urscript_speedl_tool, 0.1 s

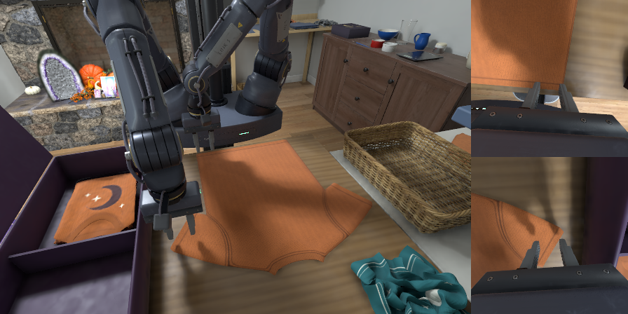R -135 444 312, 0 100 0, -97 0 -23, 37. L -114 442 628, 0 100 0, -97 0 -24, 35. Base. Camera 485, -2 61 79, 100 3 0

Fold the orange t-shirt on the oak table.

speedl(in_tool([-0.002, -0.003, 0.012, 0.00, 0.00, 0.00]), a=5) # right
rq_move(169) # right
speedl(in_tool([-0.006, 0.013, 0.013, 0.00, 0.00, 0.00]), a=5) # left
rq_move(174) # left
set_base([0.000, 0.000, 0.00])
